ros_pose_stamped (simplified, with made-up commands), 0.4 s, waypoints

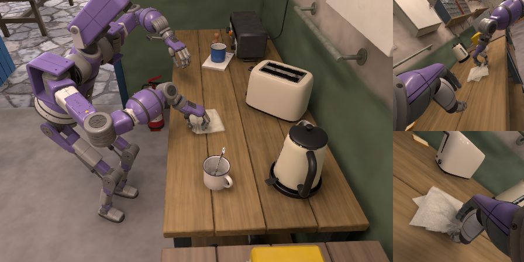R 591 -29 887, 5 2 -100, 93 37 5, 37, tips 15 21 124, 21 73 125, 4 73 125, -12 73 122. L 420 241 1007, 30 -17 -94, -82 47 -34, 36, tips 15 -21 124, 21 -72 125, 4 -72 125, -12 -72 122. Camera 905 -933 1691, -25 71 -66, 95 32 -2
right_pose: {position: {x: 0.5913, y: -0.0290, z: 0.8872}, orientation: {x: 0.562, y: 0.827, z: 0.023, w: 0.014}}
right_gripper: {position: 0.0367}
right_thumb: {thumb_x: 0.0150, thumb_y: 0.0208, thumb_z: 0.1244}
right_index: {index_x: 0.0208, index_y: 0.0726, index_z: 0.1252}
right_middle: {middle_x: 0.0039, middle_y: 0.0725, middle_z: 0.1253}
right_ring: {ring_x: -0.0125, ring_y: 0.0726, ring_z: 0.1218}
left_pose: {position: {x: 0.4202, y: 0.2410, z: 1.0070}, orientation: {x: -0.494, y: 0.852, z: -0.149, w: 0.088}}
left_gripper: {position: 0.0358}
left_thumb: {thumb_x: 0.0152, thumb_y: -0.0212, thumb_z: 0.1242}
left_index: {index_x: 0.0209, index_y: -0.0719, index_z: 0.1252}
left_middle: {middle_x: 0.0041, middle_y: -0.0721, middle_z: 0.1250}
left_ring: {ring_x: -0.0122, ring_y: -0.0724, ring_z: 0.1217}

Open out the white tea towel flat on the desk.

right_pose: {position: {x: 0.5845, y: -0.0168, z: 0.9262}, orientation: {x: 0.584, y: 0.811, z: 0.023, w: 0.015}}
right_gripper: {position: 0.0369}
right_thumb: {thumb_x: 0.0152, thumb_y: 0.0209, thumb_z: 0.1244}
right_middle: {middle_x: 0.0040, middle_y: 0.0722, middle_z: 0.1254}
left_pose: {position: {x: 0.4201, y: 0.2409, z: 1.0071}, orientation: {x: -0.494, y: 0.852, z: -0.149, w: 0.088}}
left_gripper: {position: 0.0361}
left_thumb: {thumb_x: 0.0153, thumb_y: -0.0211, thumb_z: 0.1243}
left_index: {index_x: 0.0209, index_y: -0.0721, index_z: 0.1252}
left_ring: {ring_x: -0.0122, ring_y: -0.0717, ring_z: 0.1217}
